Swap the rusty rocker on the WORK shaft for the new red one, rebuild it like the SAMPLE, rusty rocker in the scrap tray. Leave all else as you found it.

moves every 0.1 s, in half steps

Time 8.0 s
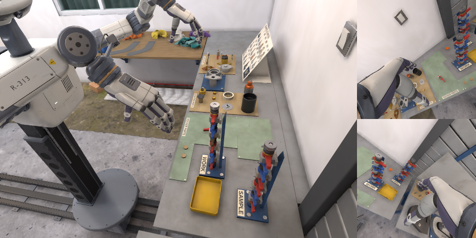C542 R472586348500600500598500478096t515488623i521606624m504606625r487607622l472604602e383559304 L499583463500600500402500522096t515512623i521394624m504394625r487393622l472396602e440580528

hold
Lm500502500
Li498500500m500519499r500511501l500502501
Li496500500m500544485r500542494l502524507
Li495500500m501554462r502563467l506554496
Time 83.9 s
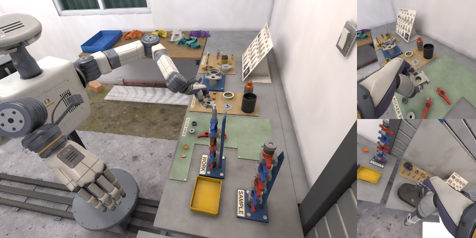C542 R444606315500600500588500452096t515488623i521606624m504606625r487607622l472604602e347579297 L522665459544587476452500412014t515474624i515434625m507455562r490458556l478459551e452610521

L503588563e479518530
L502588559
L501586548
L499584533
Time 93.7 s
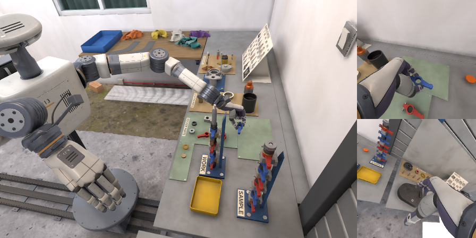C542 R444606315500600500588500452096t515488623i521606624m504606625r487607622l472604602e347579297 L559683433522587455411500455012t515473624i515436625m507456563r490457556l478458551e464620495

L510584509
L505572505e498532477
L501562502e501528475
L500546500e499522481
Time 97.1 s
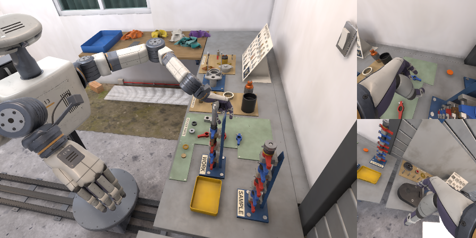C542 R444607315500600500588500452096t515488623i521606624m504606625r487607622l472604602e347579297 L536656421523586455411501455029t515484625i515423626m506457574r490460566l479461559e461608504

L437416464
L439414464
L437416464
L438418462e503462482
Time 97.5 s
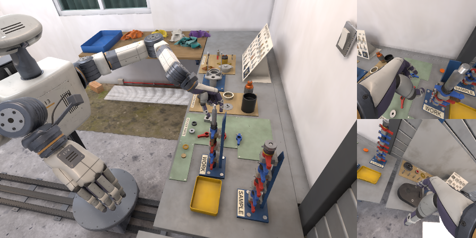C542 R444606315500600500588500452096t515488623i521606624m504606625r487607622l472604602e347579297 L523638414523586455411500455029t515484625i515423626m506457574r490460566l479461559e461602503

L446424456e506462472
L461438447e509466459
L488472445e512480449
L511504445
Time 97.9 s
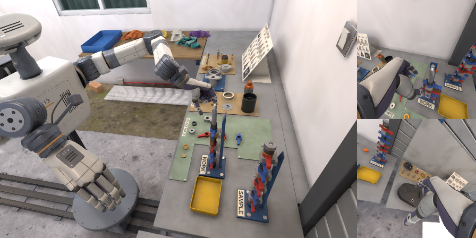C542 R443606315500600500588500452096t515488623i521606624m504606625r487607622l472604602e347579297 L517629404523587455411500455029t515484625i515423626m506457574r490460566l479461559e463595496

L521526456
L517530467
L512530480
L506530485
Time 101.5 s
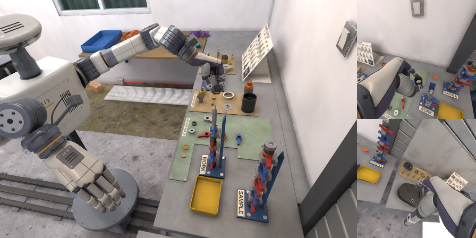C542 R444606315500600500588500452096t515488623i521606624m504606625r487607622l472604602e347579297 L525605409522587455410500455010t515472624i515439626m507455563r490458556l478458551e462587491

L532544594r499498499
L526566578e485536568
L523582567e486538558
L519590557e485540552
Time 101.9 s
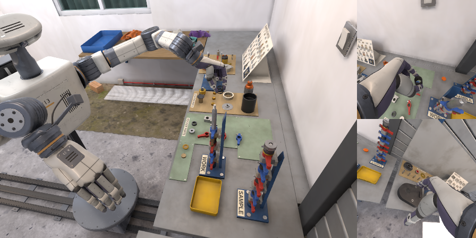C542 R444606315500600500588500452096t515488623i521606624m504606625r487607622l472604602e347579297 L531620425522587455410500456010t515472624i515439626m507455563r490457556l478458550e459594506

L518596555e485540548
L518594553
L518594553
L518594555
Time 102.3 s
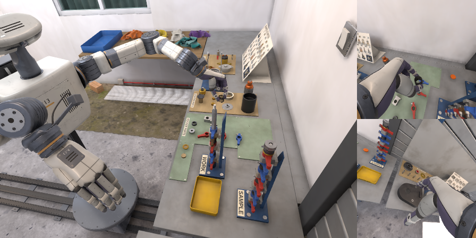C542 R444606315500600500588500452096t515488623i521606624m504606625r487607622l472604602e347579297 L535639436522587455410500455010t515472624i515439626m507455563r490457556l478458550e456603515

L517592552
L518594555
L518594555e483520522
L518594555
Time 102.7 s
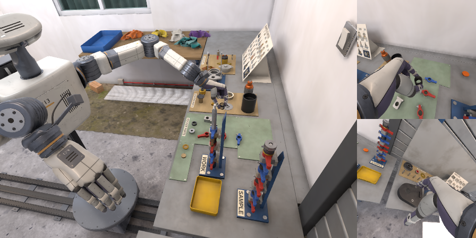C542 R444606315500600500588500452096t515488623i521606624m504606625r487607622l472604602e347579297 L538659447522587455410500456010t515472624i515439626m507455563r490457556l478458550e452609521

L518590553
L517594552
L518594553
L515592544
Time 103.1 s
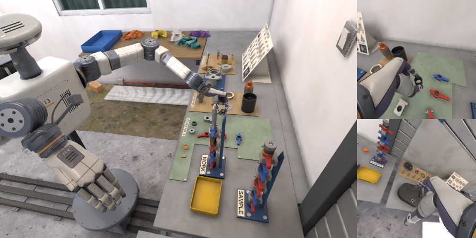C542 R444606315500600500588500452096t515488623i521606624m504606625r487607622l472604602e347579297 L542678458522587455410500455010t515472624i515439626m507455563r490457556l478458550e450614523

L512588532
L507582521
L503574511e509520484
L501564504
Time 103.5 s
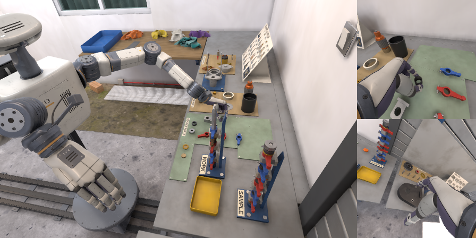C542 R444606315500600500588500452096t515488623i521606624m504606625r487607622l472604602e347579297 L543695462522587455410500456010t515472624i515439626m507455563r490457556l478458550e451620521

L500552500
L500538500
L500522500
L500510500
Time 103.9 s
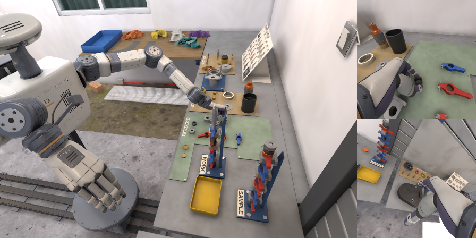C542 R444606315500600500588500452096t515488623i521606624m504606625r487607622l472604602e347579297 L543702462522587455410500455010t515472624i515439626m507455563r490457556l478458550e452623519

hold
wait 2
Lt501492498i501508498
Lt501500500i500501500
Lt500502500i500498500
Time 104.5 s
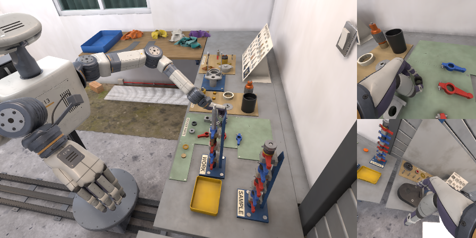C542 R444606315500600500588500452096t515488623i521606624m504606625r487607622l472604602e347579297 L543702462522587455410500455012t515474624i515437626m507455563r490457556l478458550e453624518

Lt500504500i500496500
Lt500510500i500487499m500500502r500501502l500501501
Lt500512500i500485499m500501505r501504504l500501503
Lt500506500i500490500m500500506r500501505l501502506
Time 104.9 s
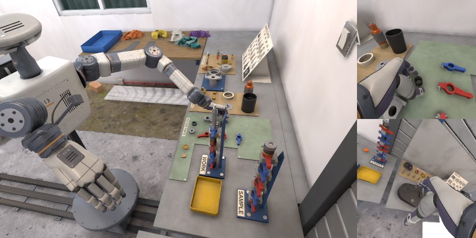C542 R444606315500600500588500452096t515488623i521606624m504606625r487607622l472604602e347579297 L543702462522587455410500455029t515484624i515424625m507456567r490459558l478459552e452624518

Lm499500506r500501503l501501504
Lm499500506r500499505
Ll500500502
hold
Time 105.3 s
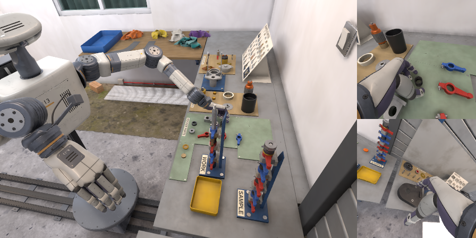C542 R444606315500600500588500452096t515488623i521606624m504606625r487607622l472604602e347579297 L543702462522587455410500455029t515484624i515422626m506456573r490459564l478460557e453624518

L500498500m500500501r500500502l500500502
L500488500l500500502
L500468500r500501501
L497442495r500501501
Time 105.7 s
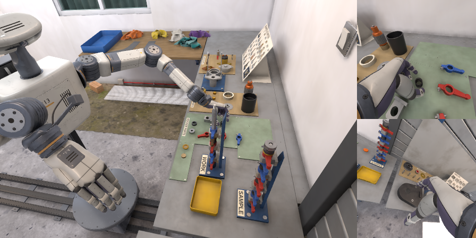C542 R444606315500600500588500452096t515488623i521606624m504606625r487607622l472604602e347579297 L543698462523587455411500455029t515484624i515422626m506456574r490459565l478460559e452622519

L490418483
L481410465l501501501e494464515
L471412448
L464416434
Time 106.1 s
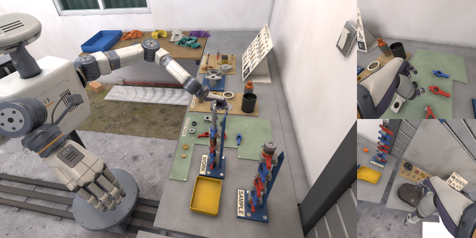C542 R444606315500600500588500452096t515488623i521606624m504606625r487607622l472604602e347579297 L539680454523587455411500455029t515484624i515422626m506456574r490460566l479461560e451616522

L462422429
L462422427
L460422427
L460422427e520474474
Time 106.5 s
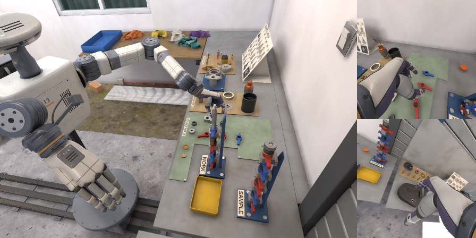C542 R444606315500600500588500452096t515488623i521606624m504606625r487607622l472604602e347579297 L530664439523587455411500455029t515484624i515422626m506456574r490460566l479461560e453613520

L460424429e519470468
L460424429e520468466
L460426429
L462424427
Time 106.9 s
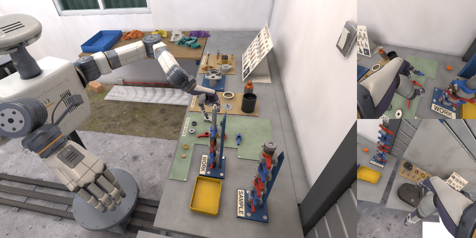C542 R444606315500600500588500452096t515488623i521606624m504606625r487607622l472604602e347579297 L522648424523587455411500455029t515484624i515422626m506456574r490460566l479461560e457606513

L462424427
L467430426
L475442425
L491464427e520476435
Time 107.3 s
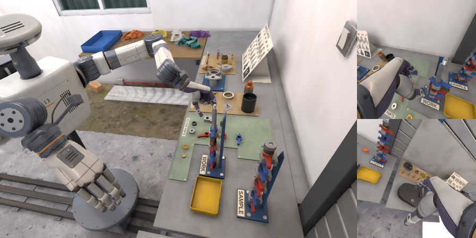C542 R444606315500600500588500452096t515488623i521606624m504606625r487607622l472604602e347579297 L516634409522587455411500455029t515484624i515422626m506456574r490460566l479461560e462601501

L509492432e518486435
L519516445e515500448
L519528462e511510461
L513532475e508514473
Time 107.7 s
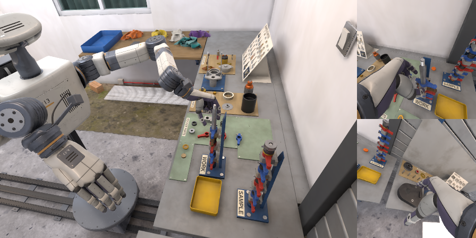C542 R444606315500600500588500452096t515488623i521606624m504606625r487607622l472604602e347579297 L519637398522587455411500455029t515484624i515422626m506456574r490460566l479461560e465600490

L509532484e504514485
L506528485e504512487
L506526487e503512488
L505522489e503510490
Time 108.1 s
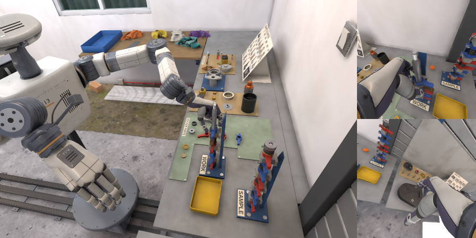C542 R444606315500600500588500452096t515488623i521606624m504606625r487607622l472604602e347579297 L520643395522587455410500455029t515484624i515422626m506456574r490460566l479461560e466603486

Le501504496
hold
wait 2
Lt500495500i500506500
hold
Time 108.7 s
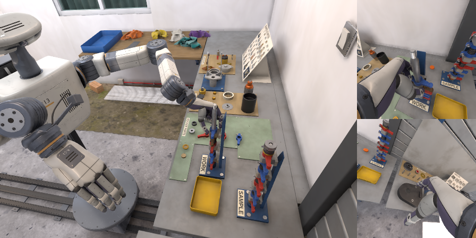C542 R444606315500600500588500452096t515488623i521606624m504606625r487607622l472604602e347579297 L521644395522587455410500455028t515483624i515424626m506456574r490460566l479461560e466603486

Lt500495500i500506500
Lt500496500i500507500
Lt500496500i500507500
Lt500496500i500507499
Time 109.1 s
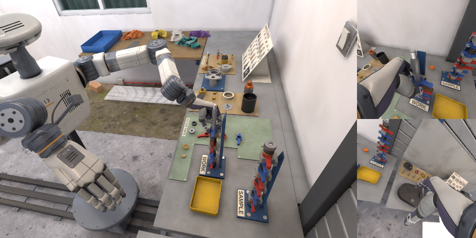C542 R444606315500600500588500452096t515488623i521606624m504606625r487607622l472604602e347579297 L521644395522587455410500455018t515477624i515432626m506456574r490460566l479461560e466603486

Lt500496500
Lt500496500i500502499
Lt499500500
Lt500494498i501508498m500500499r500500499l500499499
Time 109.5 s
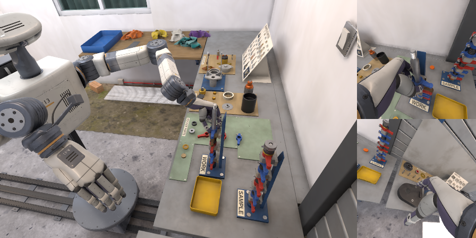C542 R444606315500600500588500452096t515488623i521606624m504606625r487607622l472604602e347579297 L521644395522587455410500455015t515474625i515433625m506456574r490460566l479461560e466603486

Lt501487496i502516496m500500497r500500497l500500497
Lt502482495i503520494l501500497
L500488500m500500497r500500497l501500497
L498470499m500500497r500500497l501499497
